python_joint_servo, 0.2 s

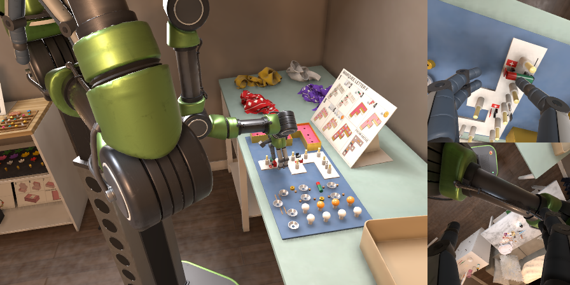R joints 29 79 128 20 115 -14, 233 -344 1600, 0 0 -100, 100 0 0, 126, tips 0 -75 146, 12 74 147, -12 74 147. L joints 40 -9 91 -39 -87 -81, 277 469 851, 2 -1 -100, -70 71 -2, 55, tips 0 37 145, 12 -36 147, -12 -36 147. Torso joints 791. Base. Camera 624 -626 1736, -42 71 -56, 89 45 -9
right.servo_j([0.501, 1.385, 2.230, 0.348, 2.007, -0.244])
right.gripper.move(0.126)
right.move_thumb(0.000, -0.075, 0.146)
right.move_index(0.012, 0.074, 0.147)
right.move_middle(-0.012, 0.074, 0.147)
left.servo_j([0.695, -0.155, 1.596, -0.677, -1.518, -1.418])
left.gripper.move(0.055)
left.move_thumb(0.000, 0.037, 0.145)
left.move_index(0.012, -0.036, 0.147)
left.move_middle(-0.012, -0.036, 0.147)
torso.move(0.791)
base.move(0.000, 0.000, 0.000)

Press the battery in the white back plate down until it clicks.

right.servo_j([0.493, 1.386, 2.228, 0.344, 2.007, -0.239])
left.servo_j([0.699, -0.146, 1.548, -0.672, -1.485, -1.399])
left.move_thumb(0.000, 0.037, 0.146)
